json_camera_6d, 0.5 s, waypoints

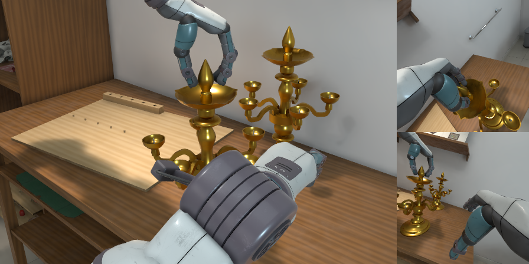R 106 107 677, 5 56 83, 64 -66 40, 119, tips 21 -14 152, 30 130 154, 6 130 155. L 15 -111 936, 5 91 42, -94 18 -28, 35, tips 22 -30 153, 34 -86 155, 9 -86 155. Base. Camera 664, -3 -91 -42
{"right": {"position": [0.106, 0.107, 0.677], "rotation": [-0.770, -0.505, 0.390, 0.636, -0.659, 0.402], "gripper": 0.119, "thumb": [0.021, -0.014, 0.152], "index": [0.030, 0.130, 0.154], "middle": [0.006, 0.130, 0.155]}, "left": {"position": [0.015, -0.111, 0.936], "rotation": [0.329, 0.379, -0.865, -0.943, 0.179, -0.280], "gripper": 0.035, "thumb": [0.022, -0.030, 0.153], "index": [0.034, -0.086, 0.155], "middle": [0.009, -0.086, 0.155]}, "base": [0.000, 0.000, 0.000]}

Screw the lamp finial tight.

{"right": {"position": [0.105, 0.108, 0.675], "rotation": [-0.770, -0.505, 0.390, 0.636, -0.660, 0.401], "gripper": 0.119, "thumb": [0.021, -0.014, 0.152], "index": [0.030, 0.130, 0.154], "middle": [0.006, 0.130, 0.155]}, "left": {"position": [0.015, -0.112, 0.933], "rotation": [0.705, 0.281, -0.651, -0.708, 0.343, -0.617], "gripper": 0.025, "thumb": [0.022, -0.035, 0.153], "index": [0.034, -0.079, 0.155], "middle": [0.009, -0.082, 0.154]}, "base": [0.000, 0.000, 0.000]}
